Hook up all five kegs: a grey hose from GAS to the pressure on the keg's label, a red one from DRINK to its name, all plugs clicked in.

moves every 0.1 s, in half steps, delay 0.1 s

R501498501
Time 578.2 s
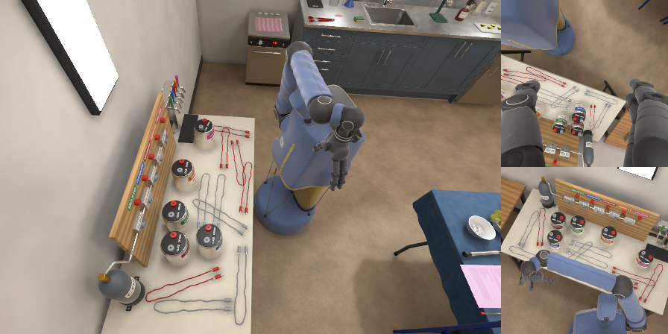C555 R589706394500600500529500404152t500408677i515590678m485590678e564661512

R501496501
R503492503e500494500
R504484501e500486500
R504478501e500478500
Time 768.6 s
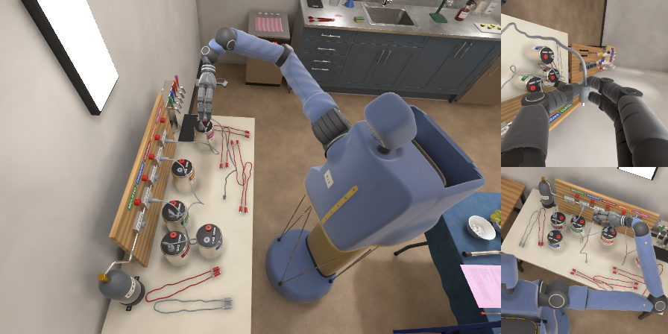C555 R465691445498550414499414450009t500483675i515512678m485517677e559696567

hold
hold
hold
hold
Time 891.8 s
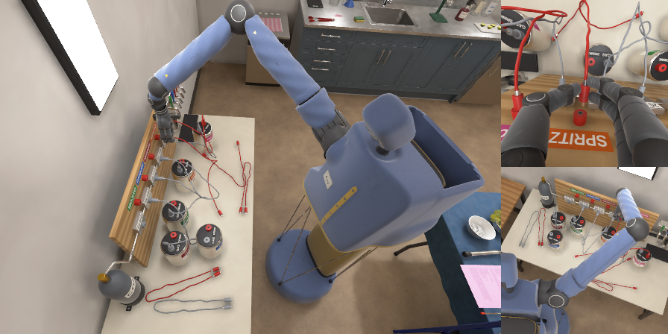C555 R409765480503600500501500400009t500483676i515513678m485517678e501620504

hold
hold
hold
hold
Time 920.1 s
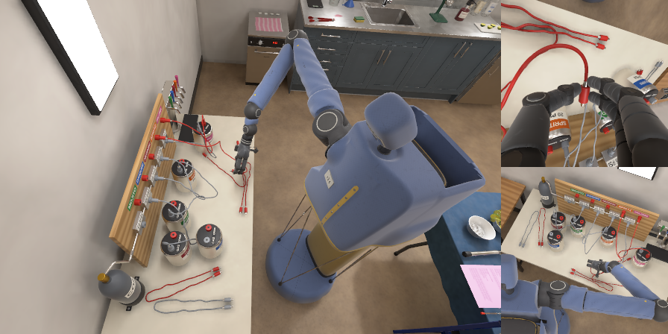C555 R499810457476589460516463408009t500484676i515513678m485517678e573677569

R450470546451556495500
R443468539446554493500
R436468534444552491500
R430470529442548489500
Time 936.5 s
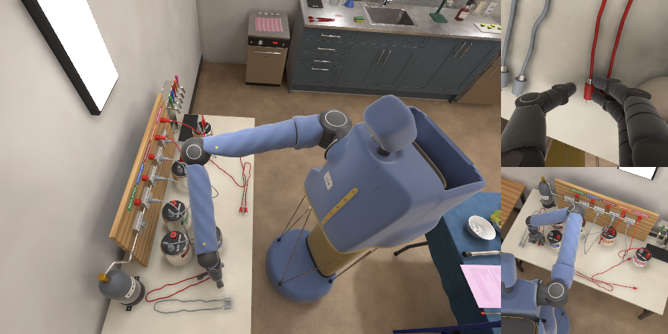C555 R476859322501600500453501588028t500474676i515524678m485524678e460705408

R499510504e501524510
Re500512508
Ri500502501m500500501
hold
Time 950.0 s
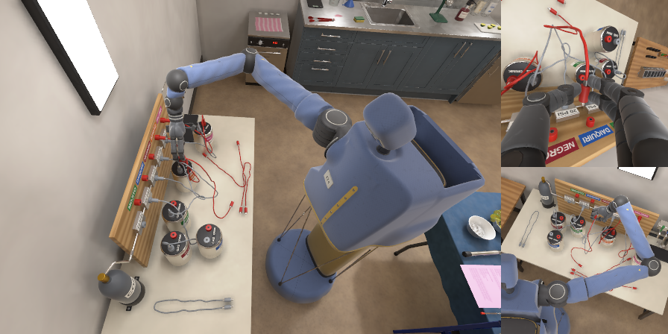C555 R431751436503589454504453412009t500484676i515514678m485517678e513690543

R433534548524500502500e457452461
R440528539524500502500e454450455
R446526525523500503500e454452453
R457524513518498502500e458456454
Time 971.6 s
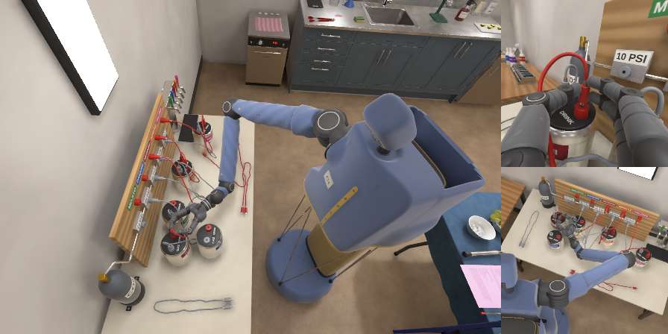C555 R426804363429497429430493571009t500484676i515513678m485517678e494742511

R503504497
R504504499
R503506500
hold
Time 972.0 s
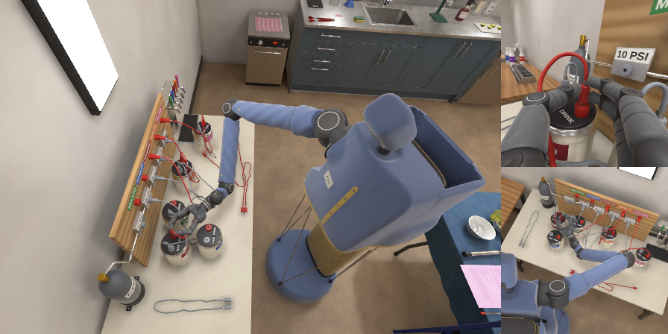C555 R426805363429496430430493571009t500484676i515513678m485517678e494743510

R503504500501500499500
hold
hold
hold
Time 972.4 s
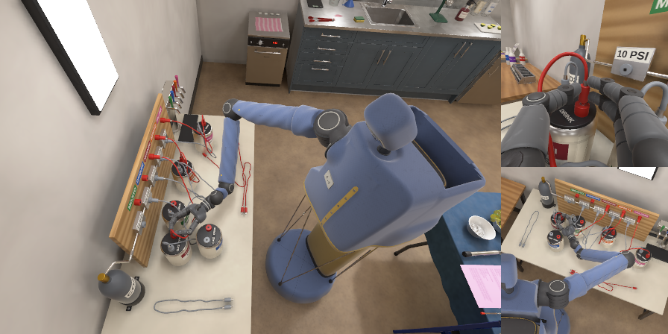C555 R426805363429497429430493571009t500484676i515513678m485517678e494743510

R501512499
R501520499
R503526497
R504528499
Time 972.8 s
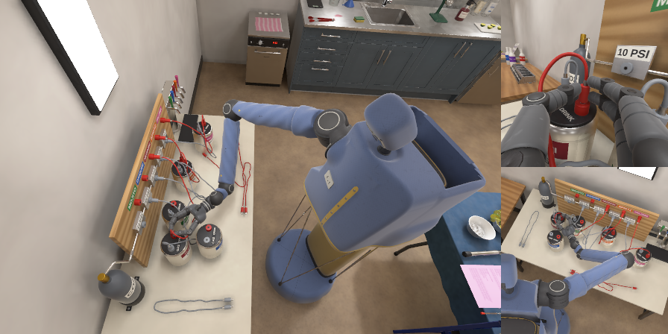C555 R426807363429496429430493571009t500484676i515514678m485517678e494744510

R503528500
hold
hold
R503504500e496492501
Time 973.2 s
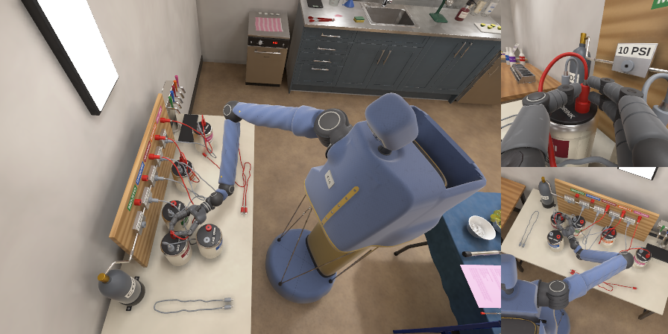C555 R426808362429496429430493571009t500484676i515513678m485517678e494746509

R503492500
R503490500
hold
hold
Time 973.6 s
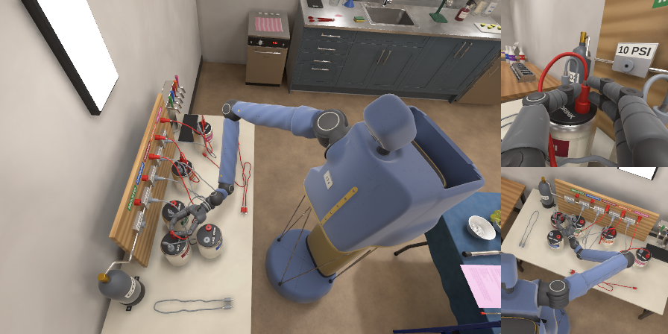C555 R426808363429498429430493571009t500484676i515513678m485517678e494744510

Rt500521490i500484493m500481492
R501494499t500510495i500495497m500492496
R501496499t500496500i500507500m500503499
R503496500t500491501i500511501m500507500
R507494504t500491501i500512501m500508500
R514494509t500493501i500510501
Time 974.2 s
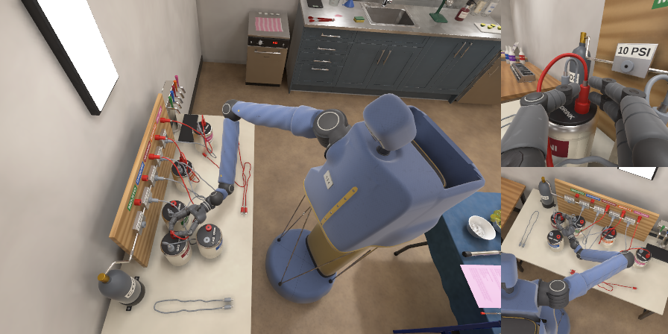C555 R426807363429497430430493571017t500480676i515518678m485519678e494744510

R522496517t500498500m500502500
R528496523i500504500
R520498517t500501500i500502500
Ri500500499
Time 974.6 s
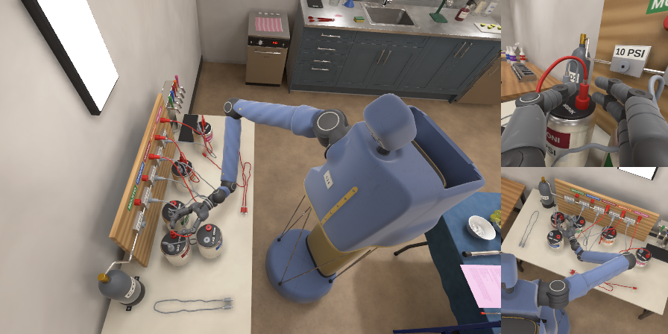C555 R430807366429497430430493571030t500474677i515527678m485525678e496743514

hold
R503498497i500499500
Ri500499500
Ri500498500
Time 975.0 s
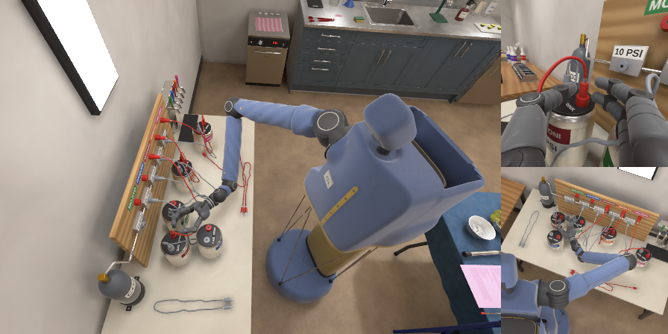C555 R430807367429497429430493571029t500475677i515527678m485524678e497743514

Ri500498500
hold
Ri500499500
R503496500
R515492513e504490510
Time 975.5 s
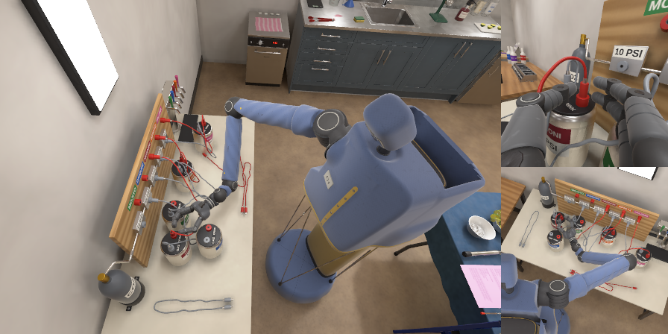C555 R431807367429497429430493571027t500475677i515524678m485524678e497743514

R532488527
R549484545i500500501
R561482558e539480554
R574478568e546474562
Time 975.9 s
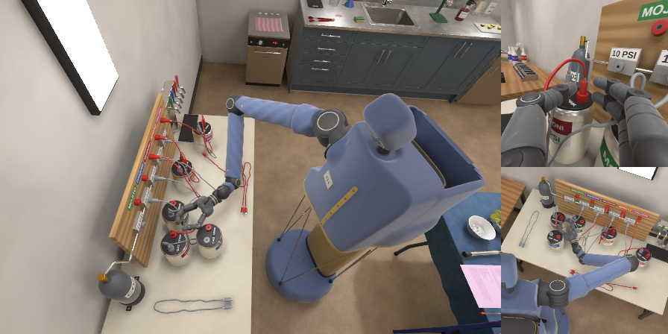C555 R436805373429498430430493571027t500475677i515524678m485524678e500741519

R579476571500498503500e553470566
R573472561508486517500i500500499e551456567
R562470543519470534500e543440562
R558464525526460544500e537430556
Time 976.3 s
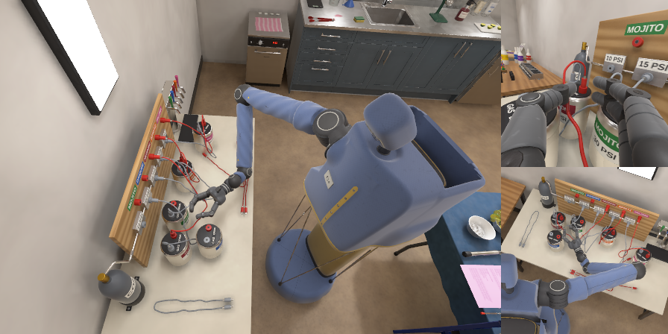C555 R452800387432497427428488568027t500475677i515524678m485524678e510734533

R559456512528454549500e537424553
R562450501526452547500
R562448493525452548500e545440546
R563450481525452548500
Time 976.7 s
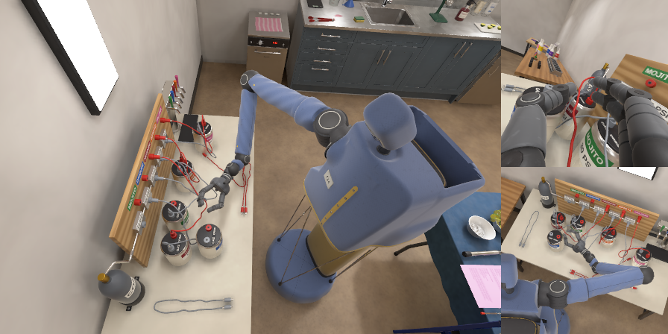C555 R464792390458494409422452539027t500475677i515524678m485524678e518719544

R561454474523450547500
R553460463523450547500
R546470453523450547500
R542476443522450546500
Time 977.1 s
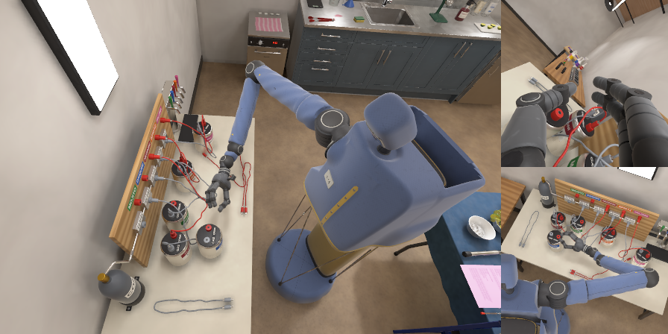C555 R478783385491501400436423504027t500475677i515524678m485524678e523709549

R539482437522448546500e436462459
R536488431522448546500e417460441
R532492427519448546500e404458423
R530498421518446544500e391452405
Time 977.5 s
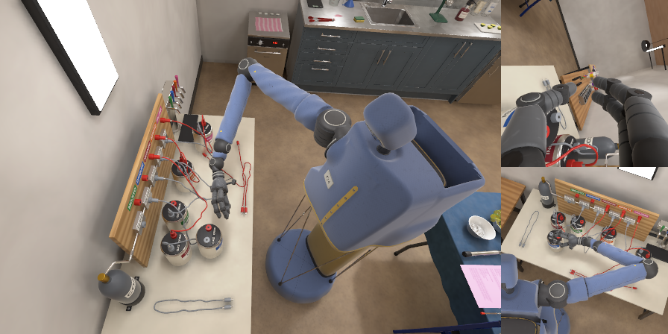C555 R487781373523519404469408475027t500475677i515524678m485524678e511702541

R527504418516446546500e390458392
R524508416515446544500e399476384
R525514414512446544500e406500380
R521520415511446543500e413510370
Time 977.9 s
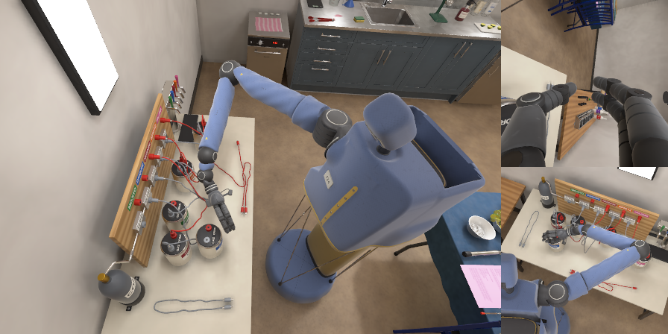C555 R493782357548540422512409461027t500475677i515524678m485524678e488695519

R518524418509446541500e415514360
R514530422508446540500e425512353
R512536427506444538500e436516348
R512544432505444537500e440522343
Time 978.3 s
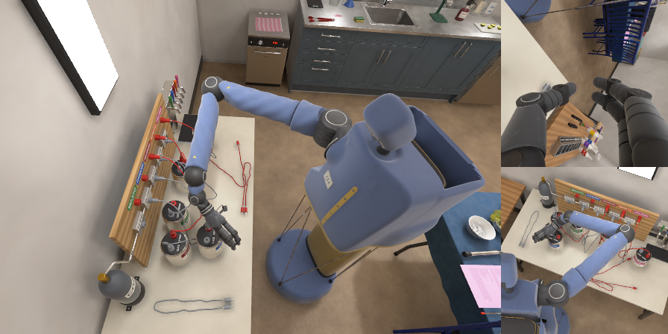C555 R496787342559557443548419467027t500475677i515524678m485524678e471698490

R508548436505444537500e454526344
R505552439502442537500e466532344
R507554441501440535500e472514335
R507562441499438537500e479488331
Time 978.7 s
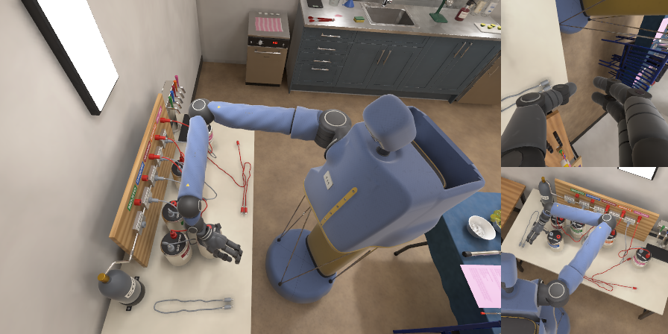C555 R498799327559576473579438497027t500475677i515524678m485524678e461703457

R504564441497436537500e487466331
R502568442492432535500
R501574443491432534500
R499574445487430532500
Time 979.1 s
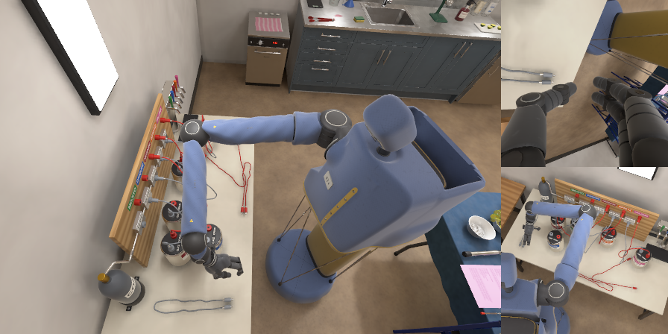C555 R498813315546589495583459539027t500475677i515524678m485524678e458699423

R501576446485428531500e522504387
R501578452484428529500e523508403
R502580456483428528500
R502574462483430528500
